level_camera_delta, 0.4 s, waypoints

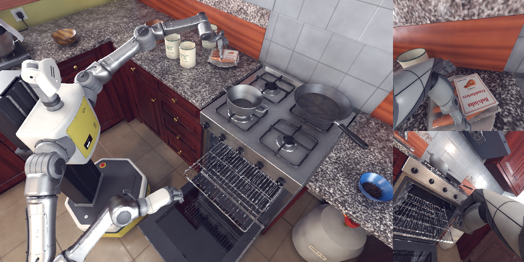R -84 885 356, 51 83 24, 75 -56 35, 5, tips 17 40 134, 25 61 135, 6 61 135, -11 62 132. L 185 750 1263, 47 88 -7, -23 4 -97, 104, tips 7 25 126, 24 -128 126, 7 -129 125, -11 -130 121. Camera 1732, 0 78 63, 100 0 0

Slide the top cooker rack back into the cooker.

R500500500500500500501t500500499i500500500m500500500r500500500 L486454502501501500500t499503499i500500499m500500500r500500500
